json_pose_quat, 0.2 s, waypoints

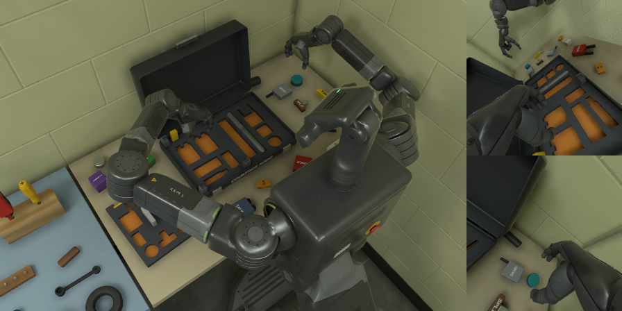R 560 -403 174, 0 0 -100, 100 0 0, 68, tips 15 5 125, 24 88 126, 7 88 125, -10 40 66, -21 39 60. L 504 59 149, 0 0 -100, 0 100 0, 44, tips 15 -17 125, 24 -76 125, 6 -76 125, -10 -40 66, -22 -40 59. Base. Camera -266 476 1268, 46 -33 -82, -58 -81 0
{"right": {"position": [0.560, -0.403, 0.174], "rotation": [0.003, -0.706, -0.708, 0.000], "gripper": 0.068, "thumb": [0.015, 0.005, 0.125], "index": [0.024, 0.088, 0.126], "middle": [0.007, 0.088, 0.125], "ring": [-0.010, 0.040, 0.066], "little": [-0.021, 0.039, 0.060]}, "left": {"position": [0.504, 0.059, 0.149], "rotation": [0.001, -0.001, -1.000, -0.002], "gripper": 0.044, "thumb": [0.015, -0.017, 0.125], "index": [0.024, -0.076, 0.125], "middle": [0.006, -0.076, 0.125], "ring": [-0.010, -0.040, 0.066], "little": [-0.022, -0.040, 0.059]}, "base": [0.000, 0.000, 0.000]}

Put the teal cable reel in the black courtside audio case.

{"right": {"position": [0.582, -0.445, 0.120], "rotation": [0.000, -0.707, -0.707, 0.000], "thumb": [0.015, 0.005, 0.124], "index": [0.024, 0.087, 0.126], "little": [-0.022, 0.039, 0.060]}, "left": {"position": [0.505, 0.059, 0.149], "rotation": [0.002, -0.001, -1.000, -0.002], "little": [-0.022, -0.040, 0.058]}}
